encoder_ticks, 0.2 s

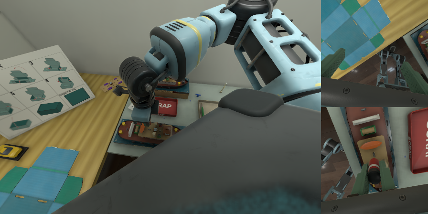R joints 131 32 -106 127 -83 76 43, 365 -103 147, 0 0 -100, 76 -65 0, 20. L joints 12 137 35 107 137 -89 37, 399 297 402, 0 0 -100, 0 -100 0, 110. Torso joints 419. Base. Head -32 54. Camera 169 -39 516, 49 -31 -81, -54 -84 0
3544,2411,841,3496,1099,2911,2535,20,2188,3603,2451,3268,3612,1037,2472,110,419,0,0,2048,1679,2667

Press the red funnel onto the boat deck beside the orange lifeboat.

3517,2407,822,3497,1060,2896,2546,15,2187,3603,2451,3268,3612,1037,2472,110,419,0,0,2048,1680,2667
